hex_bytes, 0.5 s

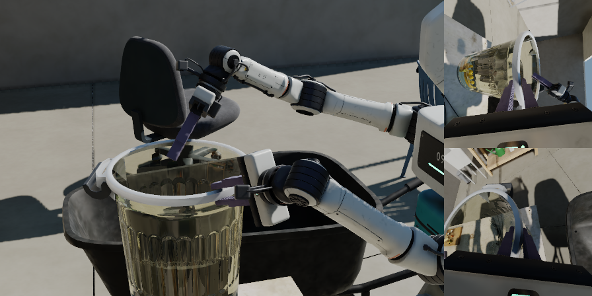R -118 576 1352, -48 78 -40, -5 43 90, 22. L -6 549 1095, -54 43 72, -26 -90 34, 21. Camera 998, 0 38 92, 100 1 0

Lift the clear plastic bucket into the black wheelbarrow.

749B9444B7F081682AFFF3AA9EC9CC7FF7C382AFFF
